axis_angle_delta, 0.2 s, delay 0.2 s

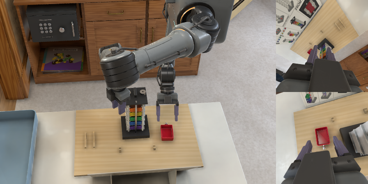R 86 89 83, 4 64 -77, 100 -8 -1, 74. L 318 195 299, 0 0 -100, 55 -83 0, 32. Base. Camera 352 1223 1449, -8 -69 -72, -100 9 1

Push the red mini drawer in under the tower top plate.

right position: 0.0 0.1 -0.4; rotation: 0.23 -0.97 0.01 0.1
left position: 0.0 0.0 0.0; rotation: -0.98 -0.12 -0.13 0.1
base: 0.0 0.0 0.0
